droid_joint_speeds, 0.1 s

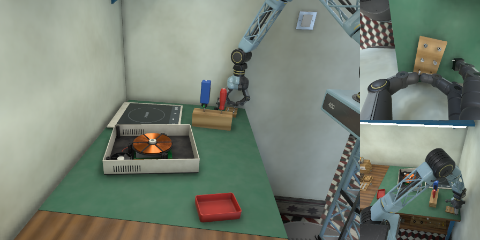R joints 67 48 10 105 -23 27 -34, 384 -578 40, -3 -6 -100, 99 -12 -2, 1, tips 0 -14 159, 30 95 176, 0 10 161, -30 94 176. Torso joints 561. Base. Camera 685 741 557, 0 -90 -43, -100 -2 4

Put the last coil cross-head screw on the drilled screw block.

[0.33, -0.03, 0.24, 0.15, 0.04, -0.31, -0.25, 1.00, 0.000, 0.000, 0.000, 0.000, 0.000, 0.000, 0.000, 0.000, 0.000, 0.000, 0.000, 0.000, 0.000, 0.000, 0.000, 0.00]
